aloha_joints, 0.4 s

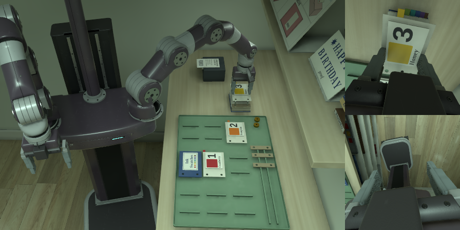R joints -13 -5 9 121 0 56 13, 326 -123 309, 0 0 -100, 0 -100 0, 94. L joints 114 52 13 69 -1 46 55, -142 648 82, 0 -1 -100, 21 98 -1, 65. Torso joints 718. Base. Camera 1040 132 1122, -72 12 -69, 18 98 -3
[1.981, 0.916, 0.227, 1.208, -0.011, 0.798, 0.953, 0.69, -0.235, -0.086, 0.149, 2.106, 0.001, 0.973, 0.234, 1.00, 0.718, 0.000, 0.000, 0.000]

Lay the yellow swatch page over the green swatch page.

[1.982, 0.949, 0.233, 1.190, -0.011, 0.775, 0.951, 0.66, -0.236, -0.086, 0.149, 2.106, 0.001, 0.973, 0.235, 1.00, 0.718, 0.000, 0.000, 0.000]
